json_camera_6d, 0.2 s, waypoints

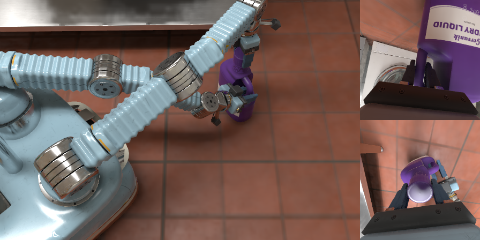R 203 -207 1320, 3 50 87, 33 81 -48, 57. L 244 -90 1409, 76 -20 62, -54 -72 43, 26. Camera 1341, -3 -50 -86
{"right": {"position": [0.203, -0.207, 1.320], "rotation": [0.942, -0.304, 0.144, 0.335, 0.812, -0.479], "gripper": 0.057}, "left": {"position": [0.244, -0.090, 1.409], "rotation": [-0.360, 0.667, 0.652, -0.545, -0.718, 0.434], "gripper": 0.026}}

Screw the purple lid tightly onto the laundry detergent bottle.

{"right": {"position": [0.203, -0.200, 1.331], "rotation": [0.942, -0.304, 0.144, 0.335, 0.812, -0.479], "gripper": 0.048}, "left": {"position": [0.244, -0.090, 1.409], "rotation": [-0.358, 0.667, 0.653, -0.545, -0.717, 0.434], "gripper": 0.000}}
